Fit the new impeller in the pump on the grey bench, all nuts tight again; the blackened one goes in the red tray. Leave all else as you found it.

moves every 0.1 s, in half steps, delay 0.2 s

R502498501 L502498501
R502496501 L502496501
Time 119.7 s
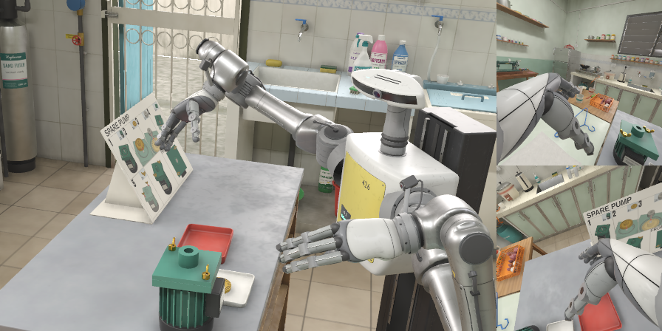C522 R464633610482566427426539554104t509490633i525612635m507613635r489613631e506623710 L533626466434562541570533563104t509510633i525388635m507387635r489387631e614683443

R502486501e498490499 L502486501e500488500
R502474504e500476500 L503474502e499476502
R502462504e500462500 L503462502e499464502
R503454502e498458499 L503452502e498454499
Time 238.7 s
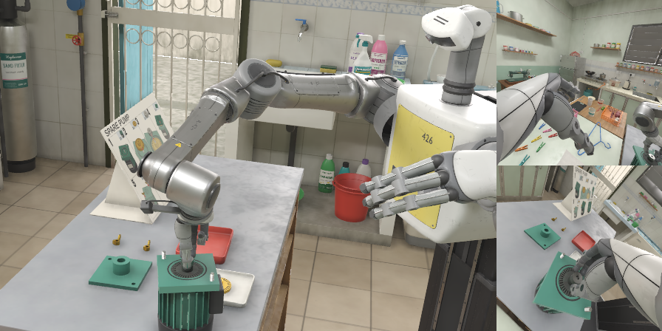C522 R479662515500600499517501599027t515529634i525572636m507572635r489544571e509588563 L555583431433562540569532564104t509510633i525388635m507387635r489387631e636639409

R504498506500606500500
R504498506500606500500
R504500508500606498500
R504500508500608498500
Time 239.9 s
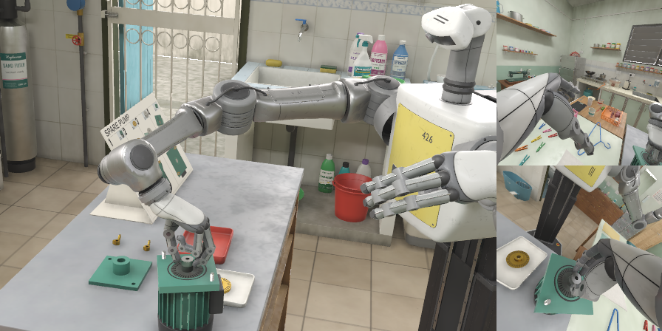C522 R480662515500600500599500484027t515529634i525572636m507572636r489544571e499601585 L555583431433562541569532564104t509510633i525388635m507387635r489387631e636640409

hold
R504498506
hold
hold
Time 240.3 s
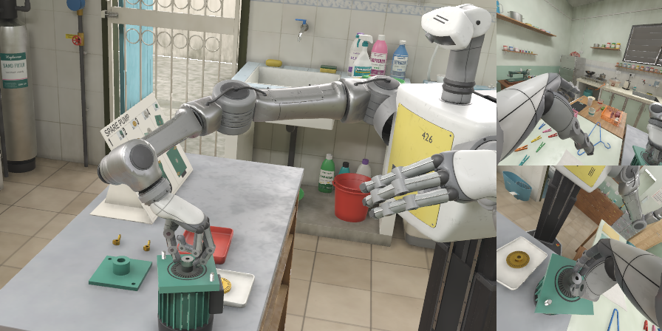C522 R480662515500600500599500484027t515529634i525572636m507572636r489544571e499601585 L555583432433562541569533564104t509510633i525388635m507387635r489387631e636639409

hold
R502498504500498502500t500503500i500495500m500496500
R502498504500494502500t501505500i500493500m500494500
R502498502500492500500t501505500i500493499m500494499
R502498502500490500500t500500499i500493500m500499500
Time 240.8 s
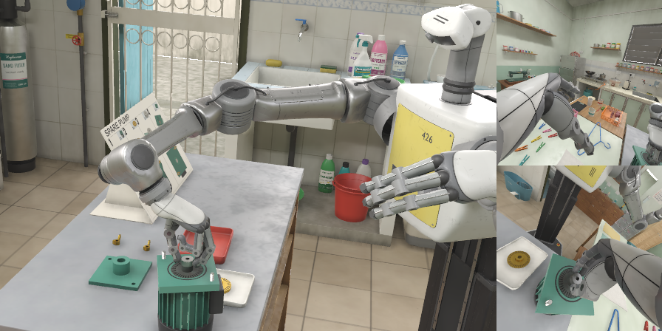C522 R480662515500600500599500486021t515531634i525568636m507569636r489544571e499601585 L555583431433562541569532564104t509510633i525388635m507387635r489387631e636639409

R502500502500488500500t500505499i500497499m500497499
R502500504500478500500t501512497i499494498m499494498r500500498
R500500504500444500500t502519495i498492496m499491496r500500497
R502498502500410500500t502518495i498491497r500500497
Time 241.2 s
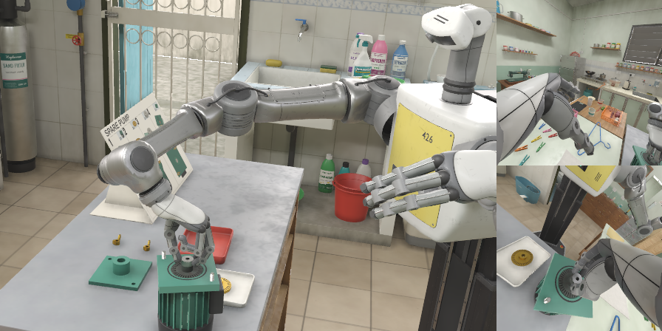C522 R480662516500600500600500496019t515532634i526566636m507567636r489544571e500601582 L555583431433562540569532564104t509510633i525388635m507387635r489387631e636639409

R504498500500392502500t501516495m500491496r500500497
R504498500500388502500t501516495r500500497
R504496502502386502500t501516495r500500497
R504498504502386502500t501516495r500501497
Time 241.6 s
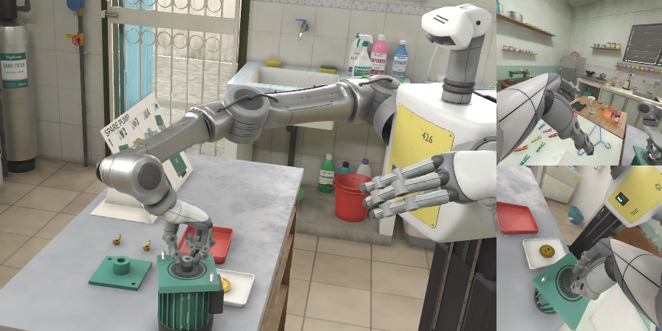C522 R479662515500600499578501563017t516533634i526566636m506567635r489544566e507598566 L555583431433562541569532564104t509510633i525388635m507387635r489387631e636639409

R504498504502388502500t501516495r500501497
R504496504502388500500t501516495r500501497
R504498504502386500500t501517495
R504498504500386500500t501517495r500501498
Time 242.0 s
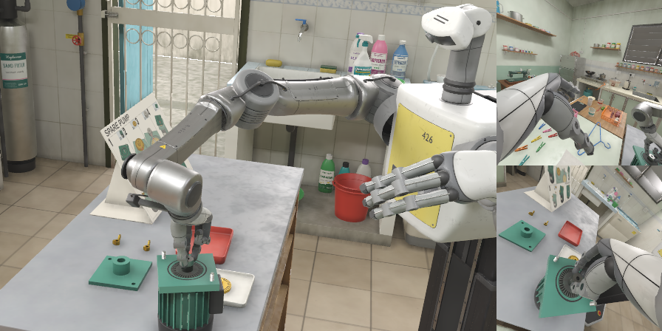C522 R479662515500600500507500600017t516533634i526565636m506567635r489545562e509586564 L555583431433562541569532564104t509510633i525388635m507387635r489387631e636639409

R504496504500386500500t501517495e498432538
R504496504500388500500t501517495m500493497r500501499
R504498506500388500500t501517495
R504498506498386500500t501517495r500501500
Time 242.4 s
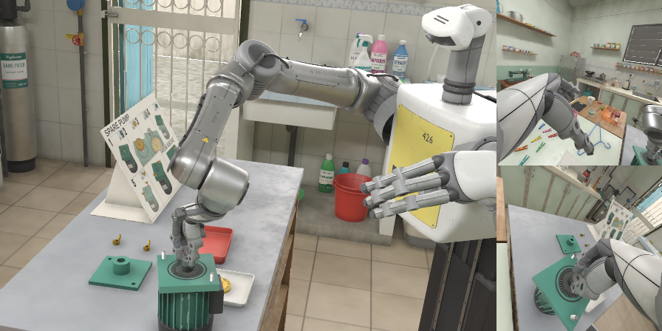C522 R479662515500600500432500573017t516533634i526565636m506567635r489546560e508572572 L555583431433562541569532564104t509510633i525388635m507387635r489387631e636639409

R502498506498386500500t501517495
R502498506498388500500t501517495e486474586
R502498506500388500500t501517495
R502496506500388500500t501517495
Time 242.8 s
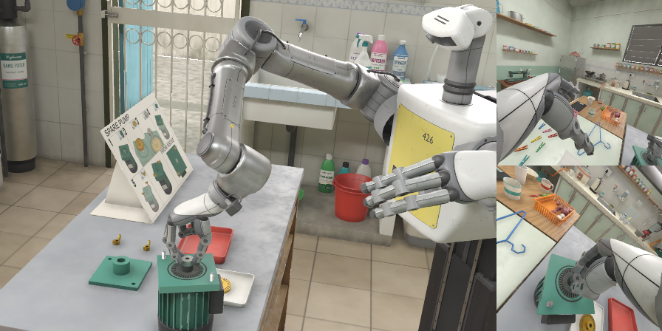C522 R480662515500600500400500500017t516533634i526565636m507566635r489547560e505564589 L555583431433562541569533564104t509510633i525388635m507387635r489387631e636639409

R502498506498398498500t500517495
R504498506498406498500t500517495e488516572
R502498506496428498500t500517495
R500498504496462500500t500516495m500492497
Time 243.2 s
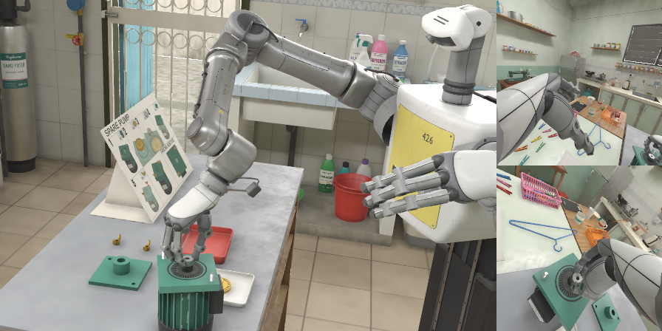C522 R480662515500600502427501432017t516534634i526566636m507567635r489547560e502565606 L555583432433562541569532564104t509510633i525388635m507387635r489387631e636639409

Rt500516495
Rt500516495
Rt500516495i498490496
R502498504498502498500t500509497i499494498m500496498
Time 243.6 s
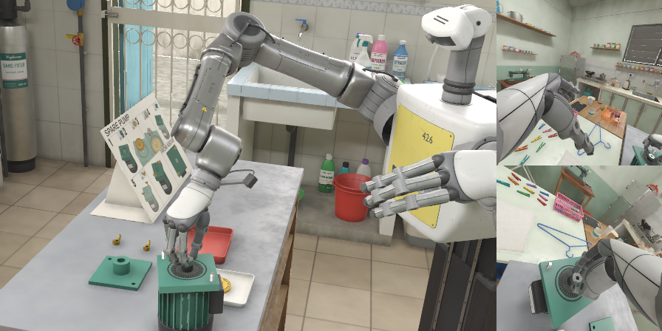C522 R480662515499600501440500420017t516533634i526566636m507567635r489547560e501567610 L555583431433562541569532564104t509510633i525388635m507387635r489387631e636639409

R502498504498506498500t500501500i500499500m500499500e502494492
R502498506500526498500t500499500i500501500m500501500e500498486
R502498504500560500500e502498462
R502498502500588500500i499501500m500501500
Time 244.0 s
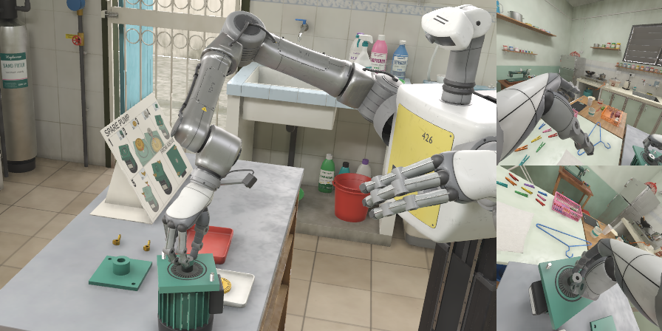C522 R480662515501600500433501425020t515532634i526567636m507568636r489547560e502566609 L555583431433562541569532564104t509510633i525388635m507387635r489387631e636639409

R502498502500600502500t500499500
R504498502502606502500t499496500i500503500m500503500
R502498502502606502500
R502498500502606502500t500498500
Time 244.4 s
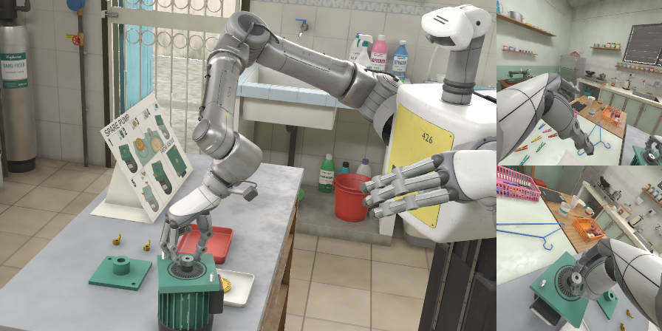C522 R480662516501600499403501475022t515531634i526569636m507569636r489547560e503564599 L555583431433562540569532564104t509510633i525388635m507387635r489387631e636639409

R504498502502604502500t500501500i500502500r500498505
R504498502502604500500
R504500502502604500500r500499506e518540420
R504500502500606500500r500499505
